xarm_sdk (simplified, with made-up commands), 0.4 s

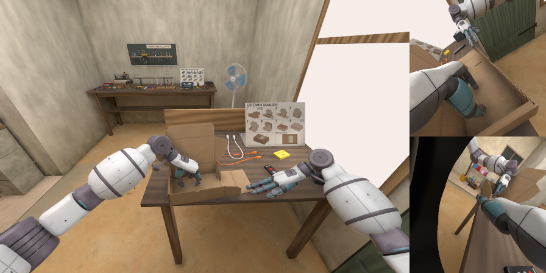R 666 -321 820, 0 21 -98, 0 98 21, 30, tips 72 128 91, 37 173 125, 6 185 131. L 719 75 843, 0 0 -100, -9 100 0, 30, tips 22 -23 153, 22 -93 155, 9 -54 93. Base. Head 0 31. Camera 224 1 1414, 85 0 -52, 0 -100 0
right.set_servo_cartesian([665.6, -320.8, 820.3, 168.2, -0.1, -179.7])
right.set_gripper_position(218)
right.move_thumb(72.0, 128.3, 91.3)
right.move_index(37.1, 172.9, 125.1)
right.move_middle(5.9, 185.4, 131.2)
left.set_servo_cartesian([719.4, 75.0, 843.2, -179.9, -0.1, -174.6])
left.set_gripper_position(217)
left.move_thumb(21.7, -23.1, 153.3)
left.move_index(21.7, -93.5, 154.5)
left.move_middle(8.7, -54.2, 92.9)
base.move(0.0, 0.0, 0.0)
head.move(0.0, 31.5)

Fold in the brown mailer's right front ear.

right.set_servo_cartesian([627.2, -291.6, 812.0, 168.1, -0.2, -179.7])
right.set_gripper_position(225)
right.move_index(37.3, 176.8, 119.1)
right.move_middle(5.9, 189.4, 126.2)
left.set_servo_cartesian([718.9, 75.2, 827.5, -180.2, -0.3, -174.6])
left.set_gripper_position(277)
left.move_thumb(20.7, -19.1, 154.3)
left.move_index(20.5, -102.8, 155.2)
left.move_middle(8.7, -54.2, 92.8)
base.move(0.1, 0.0, 0.0)
